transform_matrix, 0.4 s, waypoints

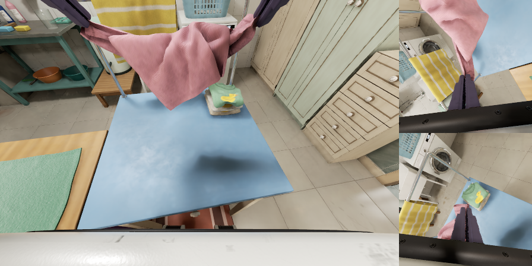R 467 -118 1169, 65 6 -76, -66 -45 -60, 3. L 458 218 1170, 66 0 -75, -72 29 -63, 3. Base. Head 0 52. Camera 145 0 1228, 61 0 -79, 0 -100 0
right matrix: 0.382 -0.658 0.649 0.467 -0.889 -0.454 0.062 -0.118 0.254 -0.601 -0.758 1.169; gripper: 0.003
left matrix: -0.220 -0.719 0.660 0.458 -0.956 0.292 -0.001 0.218 -0.192 -0.631 -0.751 1.170; gripper: 0.003
base: 0.000 0.000 0.000
head: 0.001 0.909

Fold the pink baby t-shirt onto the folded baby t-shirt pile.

right matrix: 0.367 -0.646 0.669 0.468 -0.892 -0.449 0.057 -0.118 0.264 -0.618 -0.741 1.169; gripper: 0.000
left matrix: -0.231 -0.697 0.679 0.458 -0.951 0.310 -0.006 0.225 -0.206 -0.647 -0.734 1.168; gripper: 0.000
